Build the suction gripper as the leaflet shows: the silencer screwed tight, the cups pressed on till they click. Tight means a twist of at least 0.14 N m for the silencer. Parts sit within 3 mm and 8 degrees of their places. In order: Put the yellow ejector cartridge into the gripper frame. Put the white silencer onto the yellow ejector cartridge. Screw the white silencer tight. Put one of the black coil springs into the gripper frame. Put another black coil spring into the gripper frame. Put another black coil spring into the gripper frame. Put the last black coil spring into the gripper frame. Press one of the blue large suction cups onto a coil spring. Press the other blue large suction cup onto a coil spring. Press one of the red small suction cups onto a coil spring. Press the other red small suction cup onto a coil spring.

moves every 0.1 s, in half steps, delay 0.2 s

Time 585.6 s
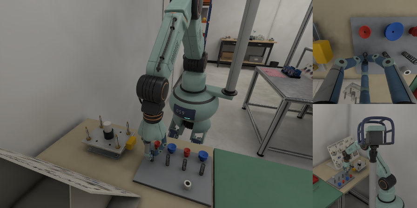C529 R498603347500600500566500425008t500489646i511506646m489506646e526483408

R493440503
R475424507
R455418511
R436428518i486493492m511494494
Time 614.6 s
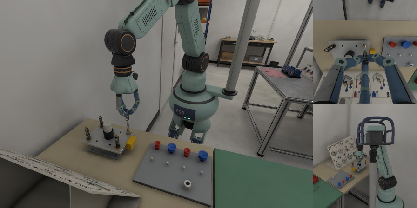C529 R473575373501600500566500425007t500489646i512506646m491505646e524469429

R498518500
R498522500
R500530500i486493492m511495494
R500538500
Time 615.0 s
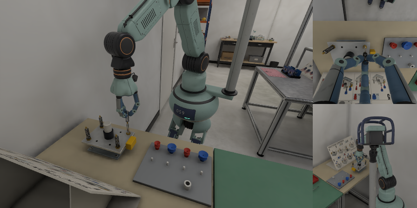C529 R473578373502600501566499425007t500489646i512506646m491505646e522470428

R500542500
R500538500
R500534500
R500524500
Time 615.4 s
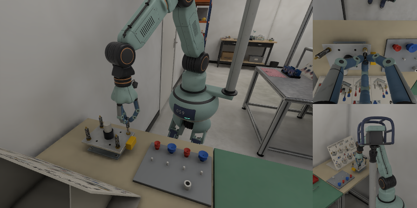C529 R473586373502600501566499425007t500489646i512507646m491505646e520472426

R500514500
R500508500
R500504500
hold
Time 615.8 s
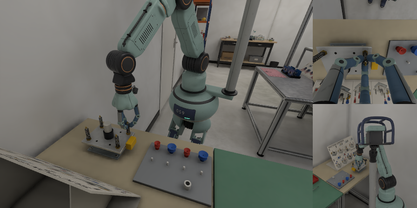C529 R473591373502600501566499425007t500489646i512507646m491505646e518474424

hold
Rt500505498i493496497m506497498
R500498500t500501500i499500500m501500500
Rt500498500i502501500m498501500
R500496500t500496499i503502499m497502499
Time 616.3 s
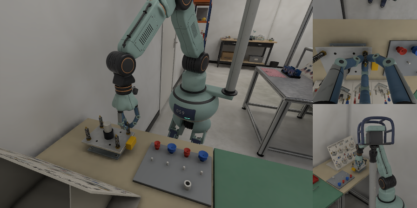C529 R473592373502600501566499425008t500489646i512507646m490506646e518474424

R500484500t500493499i505503499m494504499
R502470500t500493500i505503500m494504500
R508456499t500495501i503502501
R519448494t500493501i505503501m493504501
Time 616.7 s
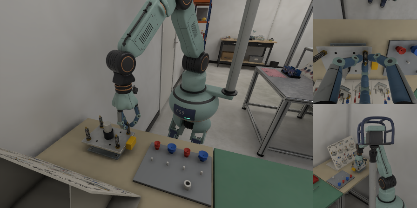C529 R472590373501600500566499425016t500484645i515509646m487508646e519474424

R550466484t500489501i509505501m490506501
R577490475500500500500i508505500
R588508469m494503500
R590520469
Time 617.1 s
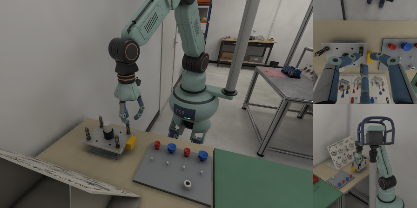C529 R478581372501600500566499425033t500475646i521512647m479512647e524469427

R588526471498500500500t500499500
R586530471
R584534472
R579540475500500500500
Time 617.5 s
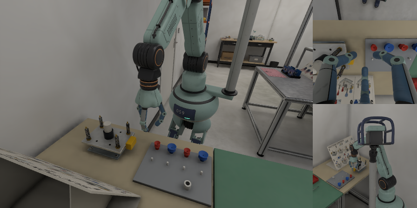C529 R497585365500600500566500425045t500469647i527515647m473515647e531468425

R563540480
R546538485
R527530491
R509524496
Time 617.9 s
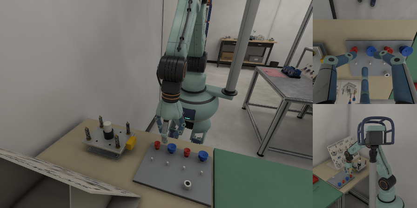C529 R514593360499600500566501425046t500469647i527516647m473515647e536470420

R502516498
R500510500
hold
hold
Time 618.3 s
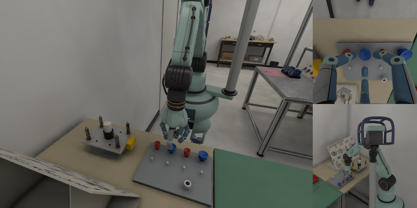C529 R518598359500600500566500425046t500469647i527516647m473515647e536472416

hold
R500516500
R502532500
R502536500
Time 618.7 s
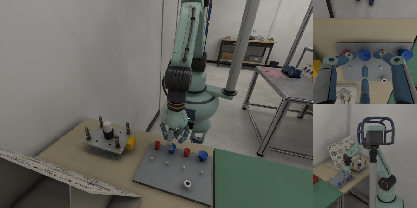C529 R518599359500600500566500425046t500469647i527516647m473515647e536472416

R500530500t500506500i495497500m505497500
R500520500t500512500i490494500m510494500
R500510500i490494500m510494500
R500504500t500508497i490494496m511494496
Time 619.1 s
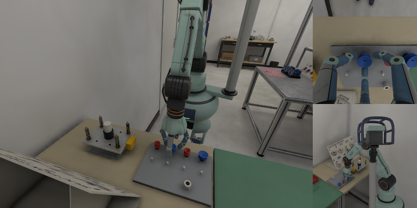C529 R518606359500600500566500425040t500472647i525514647m475514647e535475412

Rt500517491i478487487m522487487
Rt500524486i471483480m530483479
Rt500524487i471484480m530483479
Rt500527484i468482476m532481475
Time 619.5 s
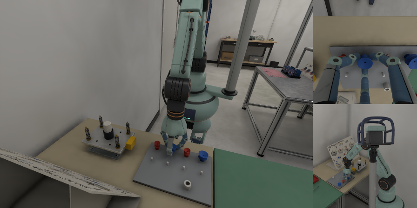C529 R518607359500600500566500425026t500479646i519510646m481511646e534476411

Rt500528483i467482475m533480474
R500498500t500528483
R500488500t500528483m532480474
R498474500m532479474
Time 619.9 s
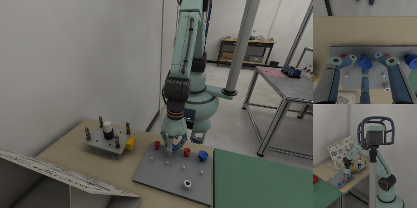C529 R518607359500600500566500425021t500480645i515509644m484510645e534476411

R487458498
R471444497
R448434496
R427430493
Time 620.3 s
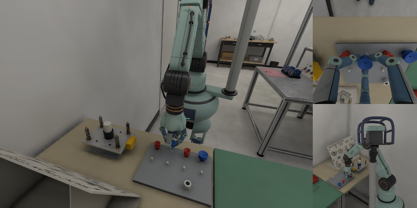C529 R516600359500600500566500425022t500480645i516509644m483510645e535474414

R415436492
R407442491
R404450490
R402456490
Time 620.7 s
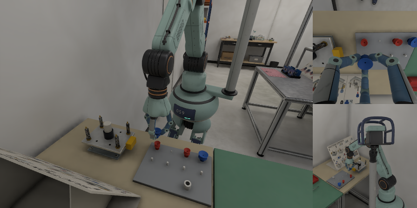C529 R500586357500600500566499425023t500480645i517509645m483510645e532471420

R398462491i468482475m533478472
R400470490
R415484492
R433500492
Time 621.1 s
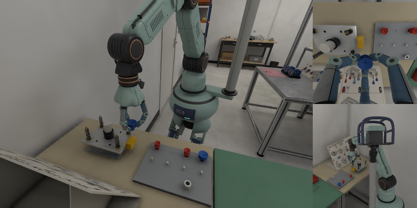C529 R478576355501600500566499425024t500480645i517510645m482510645e524474420

R464516495
R489524498
R500518500
R502510500
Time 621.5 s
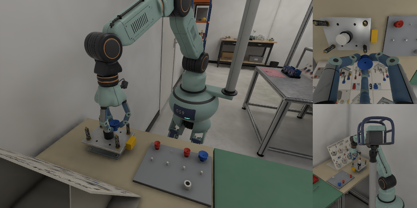C529 R466577353501600500566500425025t500480645i518510645m481510645e516480417

R500504500
R500502500
Ri466481474
hold
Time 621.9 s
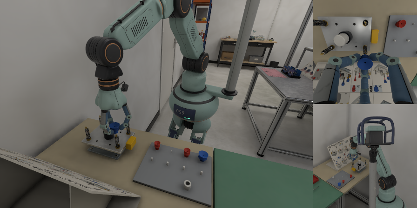C529 R466580353500600500566500425025t500480645i518510645m481510645e516481416

hold
R500508502
R500516502
R500516502
R500512500
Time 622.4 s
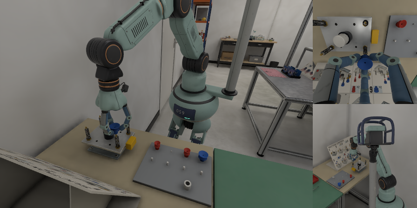C529 R466581354500600500566500425025t500480645i518510645m481510645e516481416

R500508500
hold
hold
R500512500
R500520500i466480474m535479471
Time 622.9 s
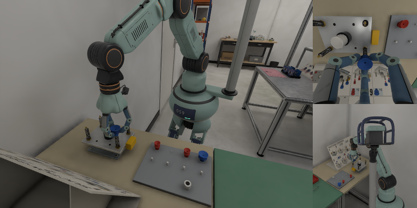C529 R466583354500600500566500425025t500480645i518511645m481510645e515482416

R500522500
R500524500
R500524500
R500514500i465480473m535481473
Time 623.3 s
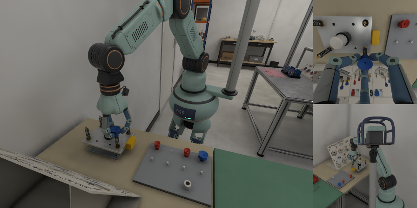C529 R466584354500600499566500425025t500480645i518510645m481510645e515482415

R500506500
R500496500
R500496500
hold
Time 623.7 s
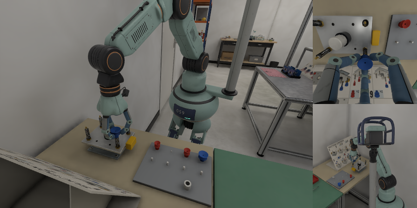C529 R466585354500600500566500425025t500480645i518510645m481510645e515483415

hold
R500498500t500515493i480489489m520489489
R500500500t500500499i499500500m501500500
Rt500498500i501501500m498501500
Rt500496500i503502500m497502500
Rt500494500i505503500m495503500
R500498500t500492501i506504501m494504501
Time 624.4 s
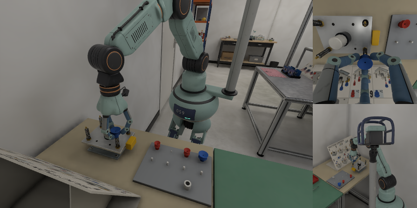C529 R466584354500600500566500425031t500477645i521511646m479512646e515482415

R500484500t500495501
R502466502
R514448499
R530440498t500499500
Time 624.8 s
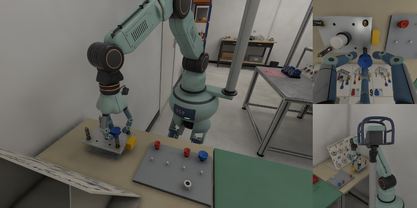C529 R466582354500600500566500425044t500470646i526515646m474515647e515482415

R562460496
R595486496
R609504494
R609516494
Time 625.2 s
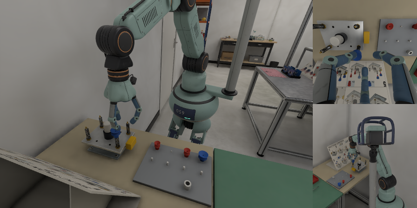C529 R476573353500600500566500425046t500469646i527515647m473515647e521476419

R605524494
R604528492
R606532492
R603534495
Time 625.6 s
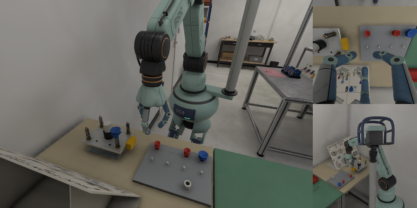C529 R500576352499600500566500425046t500469646i527515647m473515647e532470421

R605538494
R602540493
R602542493
R597544494
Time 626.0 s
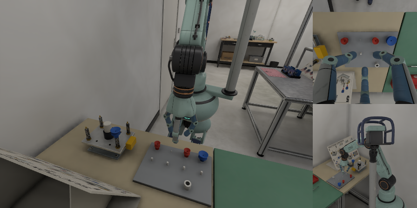C529 R524584351499600500566501425046t500469646i527515647m473515647e539469420

R580542495
R558538497
R534532498
R516528501
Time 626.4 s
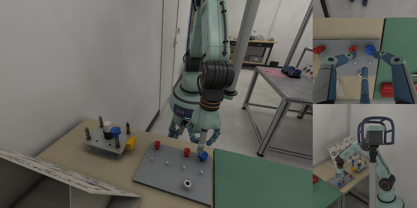C529 R543593350499600500566501425046t500469646i527515647m473515647e546471415

R506518501
R502510500
hold
hold
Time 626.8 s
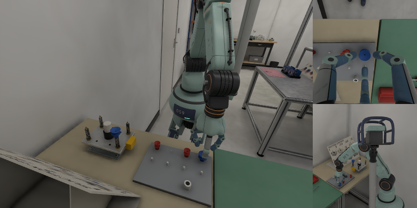C529 R547599350499600500566500425046t500469646i527515647m473515647e548473411

hold
R498518498
R497534496500500498500
R497536496
R500530498t500505500i495497500m505497500
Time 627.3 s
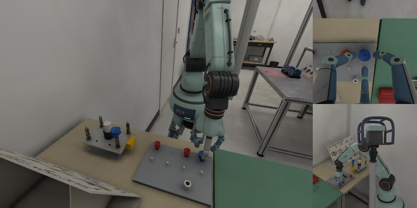C529 R546600349500600500566500425046t500469646i527515647m473515647e548474410

R500520500t500511500i490494500m511494500
R500510500t500511500i490494500
R500504500t500503499i494497498m506497498
Rt500514493i480489489m519489489
